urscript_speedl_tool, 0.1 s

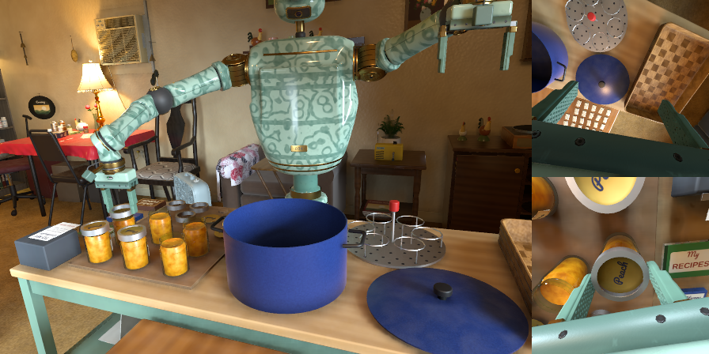R -450 383 1039, 1 100 5, -97 0 24, 70. L 439 19 826, 0 100 0, 97 0 -23, 110. Base. Camera 1282, -1 28 96, 100 5 0

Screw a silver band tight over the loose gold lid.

speedl(in_tool([-0.002, 0.004, 0.000, -0.03, 0.08, 0.00]), a=5) # right
rq_move(120) # right
speedl(in_tool([0.000, 0.000, 0.000, 0.00, 0.00, 0.00]), a=5) # left
rq_move(0) # left
set_base([0.000, 0.000, 0.00])
